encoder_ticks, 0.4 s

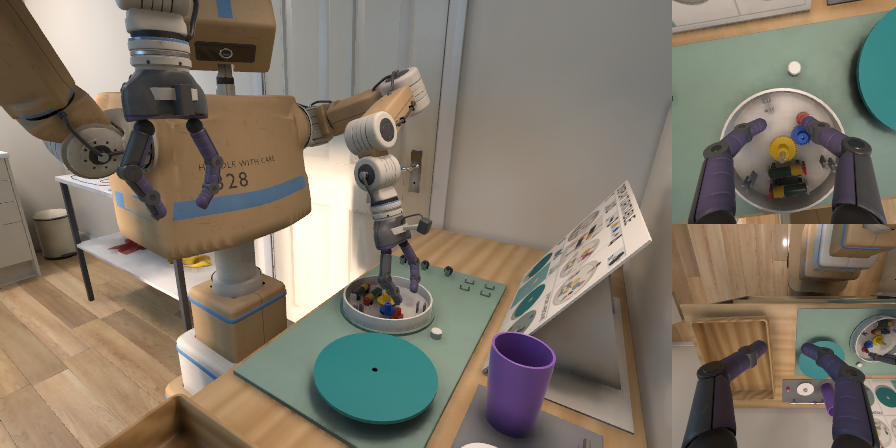R joints -16 146 52 118 -73 54 73, 297 -281 295, 0 0 -100, 0 100 0, 40, tips 0 -29 146, 0 28 146. L joints 111 1 -113 98 -66 -4 -88, 438 70 66, 33 -2 -94, -6 -100 0, 41, tips 0 29 146, 0 -28 147. Torso joints 455. Base. Camera 705 -500 410, -58 75 -32, 79 61 1
1869,3711,2639,3396,1221,2658,2875,40,0,-29,146,0,28,146,3306,2063,758,3159,1301,2004,1049,41,0,29,146,0,-28,147,455,0,0,2048

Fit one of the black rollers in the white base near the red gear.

1871,3712,2638,3395,1220,2660,2873,40,0,-29,146,0,28,147,3335,2093,714,3176,1234,2052,1376,42,0,29,146,0,-29,147,454,0,0,2048
